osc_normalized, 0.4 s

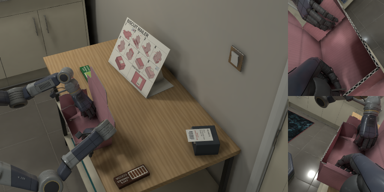R 539 -114 857, -24 1 -97, 5 100 0, 77, tips 15 1 124, 22 92 125, 4 93 125, -13 94 121, -28 94 108. L 604 118 837, 17 18 -97, -23 96 14, 11, tips 15 -29 126, 20 -41 113, 4 -71 124, -12 -73 122, -28 -74 109. Base. Camera 299 -1198 2092, 33 68 -65, 90 -44 0

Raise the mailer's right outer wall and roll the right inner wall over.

[-0.001, -0.015, -0.104, 0.000, 0.000, 0.000, -0.58, 0.000, 0.000, 0.000, 0.000, 0.000, 0.000, 0.000, 0.000, 0.000, 0.000, -0.006, -0.001, 0.000, 0.000, 0.000, -0.002, 0.001, 0.002, 0.000, 0.000, 0.000, 1.00, 0.000, 0.000, 0.000, 0.000, 0.000, 0.000, 0.000, 0.000, 0.000, 0.000, 0.000, 0.000, 0.000, 0.000, 0.000, 0.000, 0.000, 0.000]
